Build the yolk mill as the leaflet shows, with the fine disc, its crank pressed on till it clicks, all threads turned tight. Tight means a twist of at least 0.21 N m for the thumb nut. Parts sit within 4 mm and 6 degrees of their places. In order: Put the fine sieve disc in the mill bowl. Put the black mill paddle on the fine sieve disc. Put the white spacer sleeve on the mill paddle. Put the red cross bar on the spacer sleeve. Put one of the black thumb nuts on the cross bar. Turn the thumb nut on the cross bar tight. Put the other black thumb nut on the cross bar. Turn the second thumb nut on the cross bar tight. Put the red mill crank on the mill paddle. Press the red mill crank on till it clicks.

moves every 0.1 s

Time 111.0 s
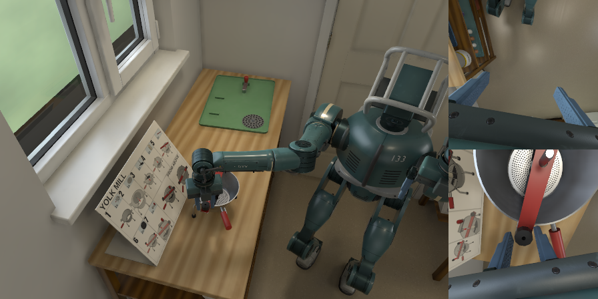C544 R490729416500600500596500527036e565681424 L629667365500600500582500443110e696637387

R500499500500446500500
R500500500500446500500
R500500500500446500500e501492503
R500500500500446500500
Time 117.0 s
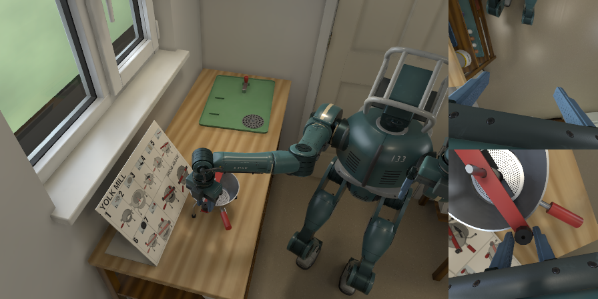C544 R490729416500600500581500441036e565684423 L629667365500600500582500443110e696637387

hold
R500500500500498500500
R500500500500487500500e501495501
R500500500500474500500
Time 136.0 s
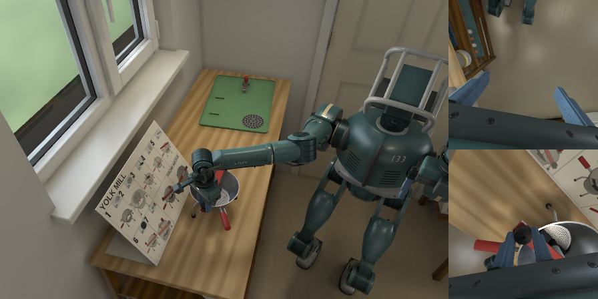C544 R490730416501600499446501584028e564675427 L629667365500600500582500443110e696637387

R499501500501558501500
R499501500501558501500
R499501501501558501500
R499501501501558501500
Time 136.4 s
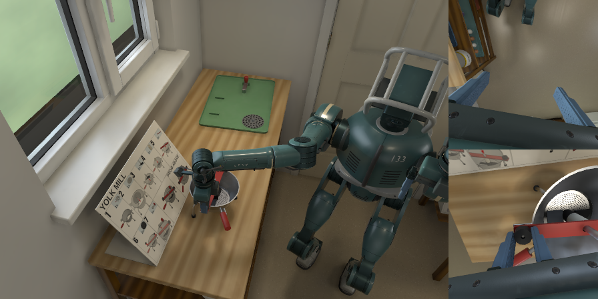C544 R490730416500600499525501597028e565678425 L629667365500600500582500443110e696637387

R499501501501558500500
R499501501501558500500e500503499
R499502502501558500500
R500502502501555500500
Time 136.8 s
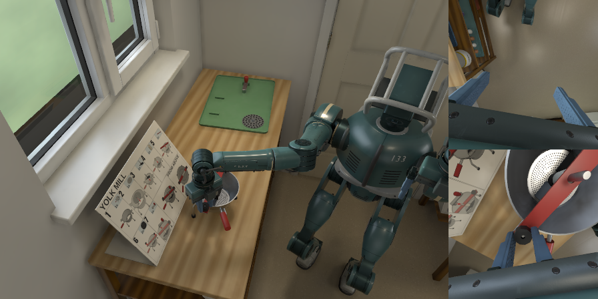C544 R490730415500600499588500547028e565680425 L629667365500600500582500443110e696637387

R500503502501550500500
R500503502501543500500
R500504502501537500500
R500504502501529500500
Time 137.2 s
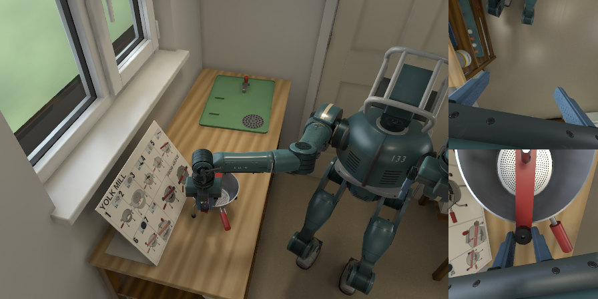C544 R490730415500600499600500490028e565682424 L629667365500600500582500443110e696637387

R501504502501520500500
R501504502501511500500
hold
hold
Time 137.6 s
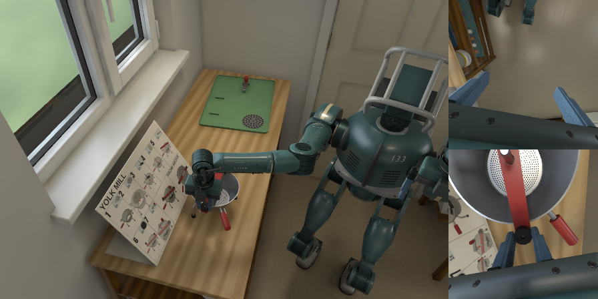C544 R490730415500600499597500476028e565683424 L629667365500600500582500443110e696637387

R501504502501506500500
R501504502500514500500
R501504502500520500500
R501504502501523500500
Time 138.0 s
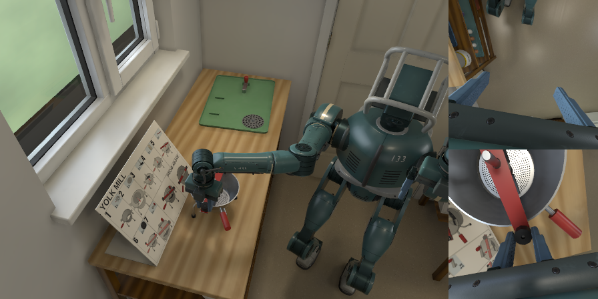C544 R490730415499600499590500457028e565683423 L629667365500600500582500443110e696637387

R501504502501525499500
R501504502501526499500
R501504502501526499500
R501504502500525500500
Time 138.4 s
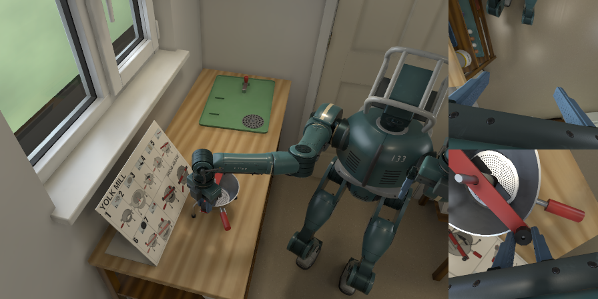C544 R490730416500600500573500431028e564684423 L629667365500600500582500443110e696637387

R501504501500521500500
R500504500500516500500
R499504500501509500500
hold
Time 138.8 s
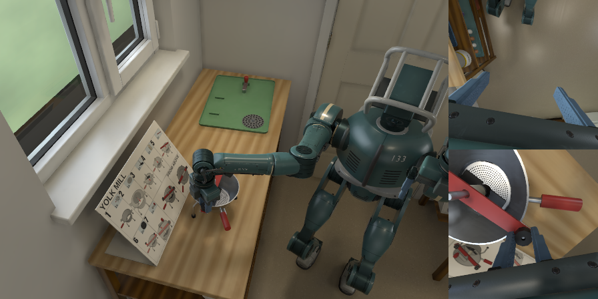C544 R490730416500600500555500417027e565685423 L629667365500600500582500443110e696637387

hold
R500504501500505500500
R500504500500509500500
R499504500500510499500
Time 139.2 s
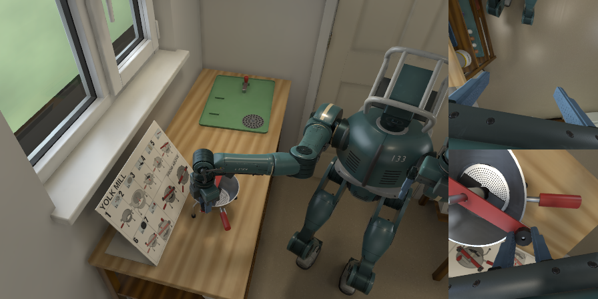C544 R490730416499600500550500413027e565685423 L629667365500600500582500443110e696637387

R499504500500509499500
hold
R500504501500503500500
hold
hold
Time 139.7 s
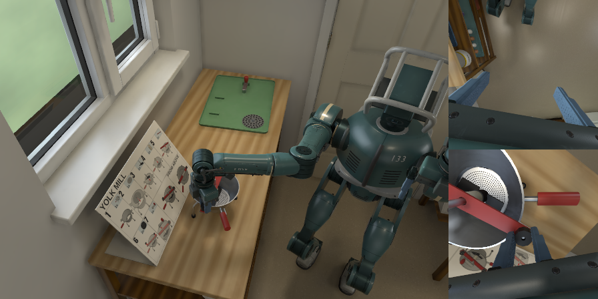C544 R490730416500600499545500411027e565685423 L629667365500600500582500443110e696637387

R500503501
R500502501500502500517
hold
hold
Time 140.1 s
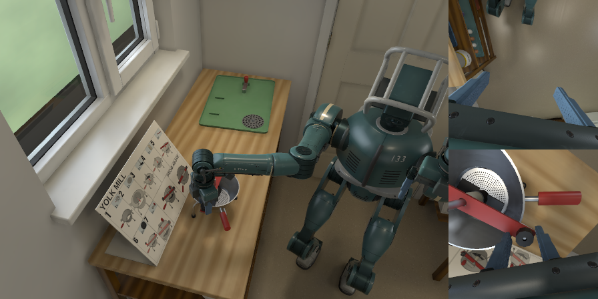C544 R490730416500600499544500410044e565686423 L629667365500600500582500443110e696637387

R500500499
R500498499
R500492500
R500482502
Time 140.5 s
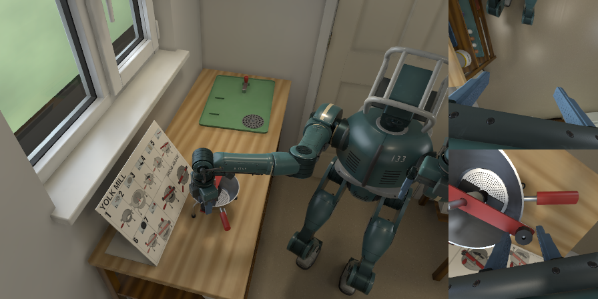C544 R490728416500600500543500410044e565685423 L629667365500600500582500443110e696637387

R502470511500498500500
R505464523501496500500e504478506
R509476541500494500500
R513493555500492500500
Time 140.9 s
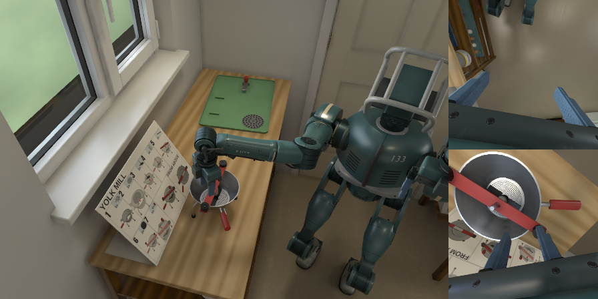C544 R493717428500600499549500413044e567678425 L629667365500600500582500443110e696637387

R514504562501492500500
R515506564501491499500
R515506564501491499500e501490504
R515505564501491500500e497487507
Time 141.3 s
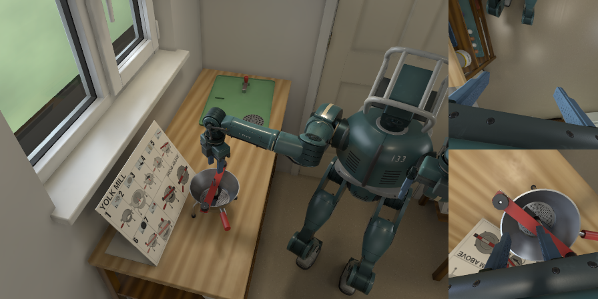C544 R499719451500600499558499419044e569675425 L629667365500600500582500443110e696637387

R515505564501491500500e493487510
R514505565501491500500e488487513
R514506565501491500500e484487516
R514505564501491500500e481485519
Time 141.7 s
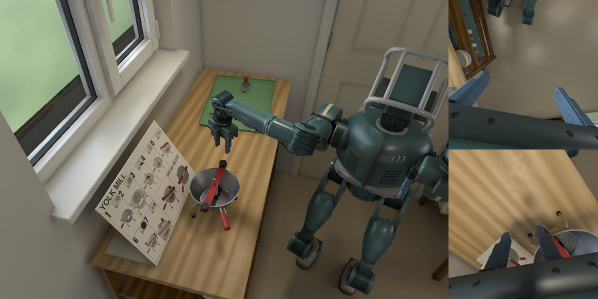C544 R507722481500600499570500428044e565669430 L629667365500600500582500443110e696637387

R515505563501492499500e479484523
R514505560501492499500
R512505552501493500500
R509503542501494500500
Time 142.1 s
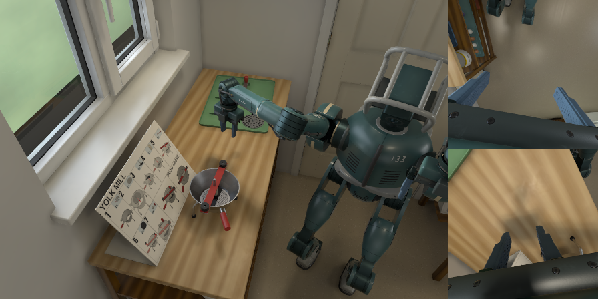C544 R512724501500600499576500435044e556662441 L629667365500600500582500443110e696637387

R507502529501496500500
R504501518500497500500
R502501509
R500500503
